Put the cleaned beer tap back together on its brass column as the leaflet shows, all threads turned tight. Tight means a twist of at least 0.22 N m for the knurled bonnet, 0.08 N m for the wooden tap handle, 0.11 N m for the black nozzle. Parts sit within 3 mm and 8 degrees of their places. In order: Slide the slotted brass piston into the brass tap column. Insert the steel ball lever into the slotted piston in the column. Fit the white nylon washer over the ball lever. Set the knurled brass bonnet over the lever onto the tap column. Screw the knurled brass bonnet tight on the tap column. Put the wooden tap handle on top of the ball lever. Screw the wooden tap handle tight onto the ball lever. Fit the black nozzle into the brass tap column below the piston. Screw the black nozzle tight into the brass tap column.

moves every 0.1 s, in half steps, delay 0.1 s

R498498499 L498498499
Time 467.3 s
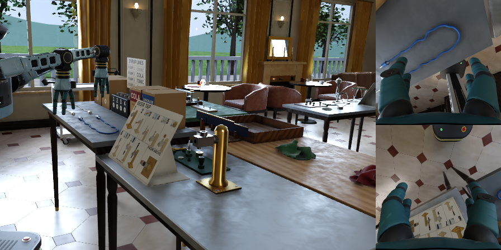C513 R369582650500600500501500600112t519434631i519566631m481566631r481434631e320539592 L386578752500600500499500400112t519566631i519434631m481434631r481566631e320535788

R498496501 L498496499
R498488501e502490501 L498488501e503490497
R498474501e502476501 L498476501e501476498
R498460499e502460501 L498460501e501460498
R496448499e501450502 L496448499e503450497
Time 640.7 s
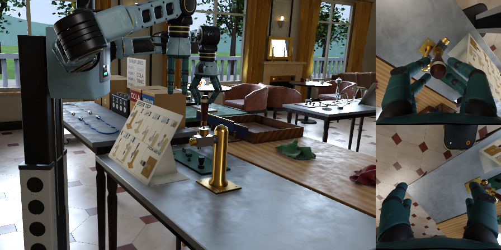C513 R493536512500600500497500600112t519434631i519566631m481566631r481434631e439504462 L516554583500600500403500524034t518526631i519476631m481475631r481525631e481507651

L498446507500424500500e495466495
L497458521500410500500
L498474540500396500500
L499486558500378500500
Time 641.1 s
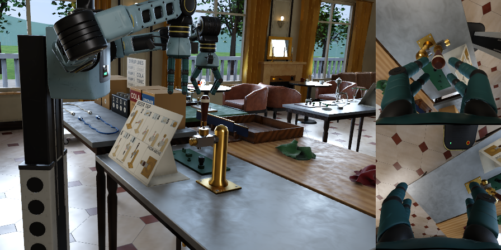C513 R493536512500600500497500600112t519434631i519566631m481566631r481434631e439504462 L516546584500600500402500479036t519526631i519475631m481474631r481526631e480502652

L500494570500364500500
L499498575500354500500
L498502577500350500500
L498512583500348500500
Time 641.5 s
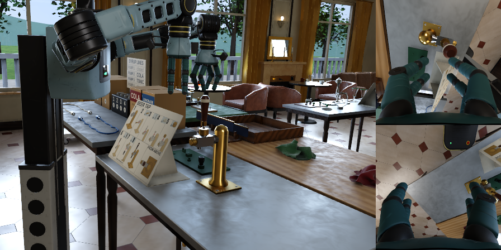C513 R493536512500600500497500600112t519434631i519566631m481566631r481434631e439504462 L516545595500600499444500417036t519526631i519475631m481474631r481526631e478501663

L499526589502348499500
L499548598501348502500e471512576
L499564604501348502500e468516575
L498576608501348502500e463520576
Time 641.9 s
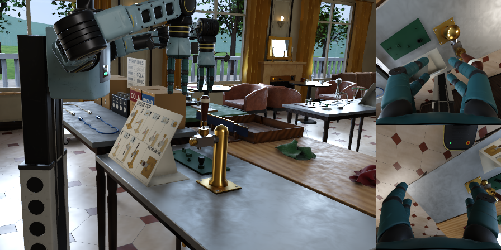C513 R493536512500600500497500600112t519434631i519566631m481566631r481434631e439505462 L517550610500600500527499404036t519526631i519474631m481474631r481526631e473503675

L498580608501348502500
L498588608499350502500
L499596604492354502500
L498610594483372505500
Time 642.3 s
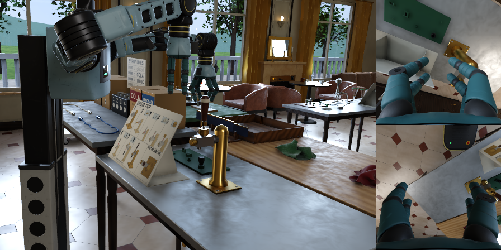C513 R493536512500600500497500600112t519434631i519566631m481566631r481434631e439505462 L517564627500600499591499458036t519526631i519474631m481474631r481526631e465508688

L498622577470394504500
L497630559459426501500
L496634538449452495500
L496638524442476491500
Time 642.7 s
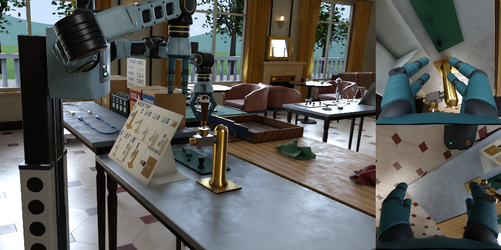C513 R493536512500600500497500600112t519434631i519566631m481566631r481434631e439505462 L517587639504597478598500518036t519526631i519474631m481474631r481526631e455518698

L495638514439490488500e452564528
L496636509438498486500
L498628507442498485500
L498606509453498486500
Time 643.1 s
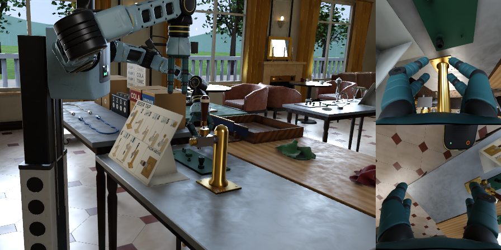C513 R493536512500600500497500600112t519434631i519566631m481566631r481434631e439505462 L516607640509586450598502521036t519526631i519474631m481474631r481526631e449530701

L500578506465498487500
L499546504479498491500
L499524498
L499510498495500497500
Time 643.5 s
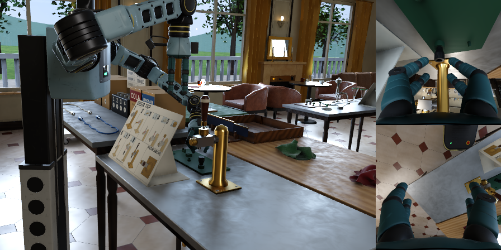C513 R493536512500600500497500600112t519434631i519566631m481566631r481434631e439505462 L517619641514574435597501522036t519526631i519474631m481474631r481526631e447538700

hold
hold
L498498501499500498500
hold
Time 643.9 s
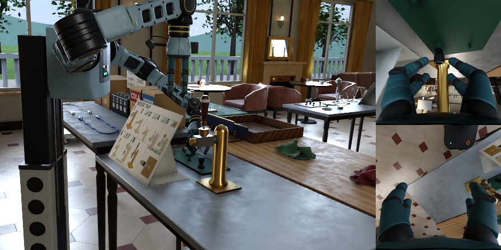C513 R493536512500600500497500600112t519434631i519566631m481566631r481434631e439505462 L517620641515573434597500522036t519526631i519474631m481474631r481526631e447539699

hold
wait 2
L499498498
L499498496
hold
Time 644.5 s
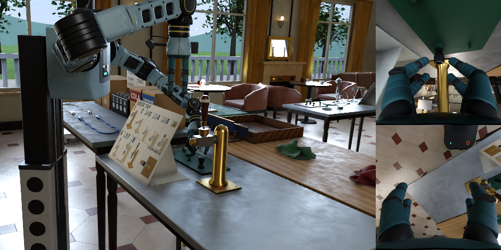C513 R493536512500600500497500600112t519434631i519566631m481566631r481434631e439505462 L517620641515573434597500522036t519526631i519474631m481474631r481526631e447539700

hold
hold
L499520498
L501542498
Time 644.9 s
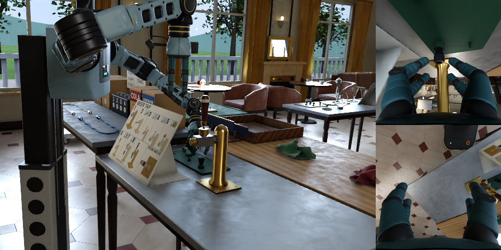C513 R493536512500600500497500600112t519434631i519566631m481566631r481434631e439505462 L517620640515573434597500522036t519526631i519474631m481474631r481526631e447539699

L501554496
L501550498
L498540499
L498530501
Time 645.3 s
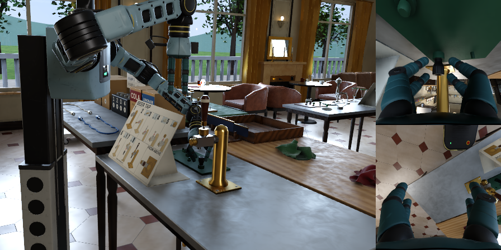C513 R493536512500600500497500600112t519434631i519566631m481566631r481434631e439505462 L517629640515573433598500522036t519526631i519474631m481474631r481526631e449544696

hold
hold
hold
hold
